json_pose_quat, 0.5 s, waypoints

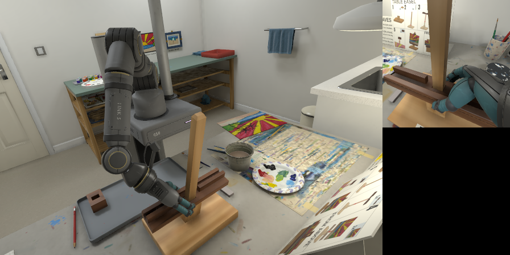R 475 -126 111, -19 65 -74, 97 -1 -25, 51, tips 12 8 104, 17 71 105, 4 71 105. Base. Camera 868 -339 551, -74 49 -45, 59 80 -10
{"arm": {"position": [0.475, -0.126, 0.111], "rotation": [0.323, -0.692, -0.626, -0.158], "gripper": 0.051, "thumb": [0.012, 0.008, 0.104], "index": [0.017, 0.071, 0.105], "middle": [0.004, 0.071, 0.105]}, "base": [0.000, 0.000, 0.000]}

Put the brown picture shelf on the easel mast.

{"arm": {"position": [0.475, -0.126, 0.110], "gripper": 0.058, "thumb": [0.012, 0.004, 0.104], "index": [0.017, 0.076, 0.105], "middle": [0.004, 0.076, 0.105]}}
